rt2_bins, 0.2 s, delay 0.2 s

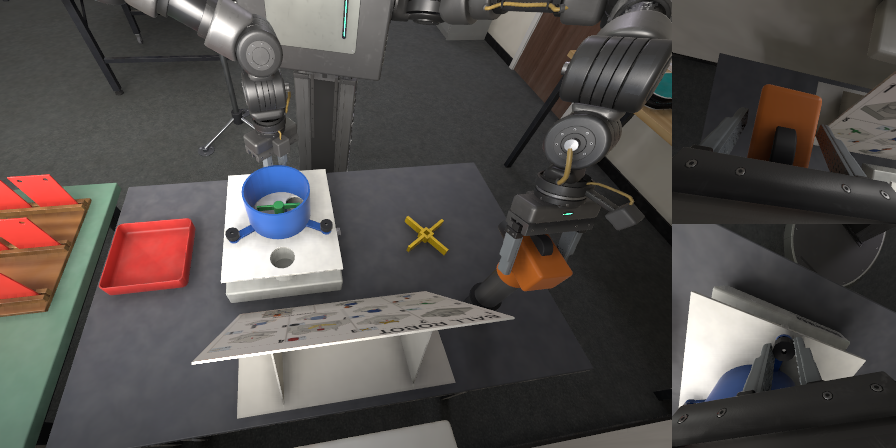R 387 -38 126, 0 1 -100, -80 60 0, 26. L 610 471 228, 39 12 -91, 29 -96 0, 88. Base. Camera 907 162 667, -58 -5 -81, -15 99 5

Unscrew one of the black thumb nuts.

0 128 128 128 128 128 185 255 128 128 133 128 128 128 52 128 128 128
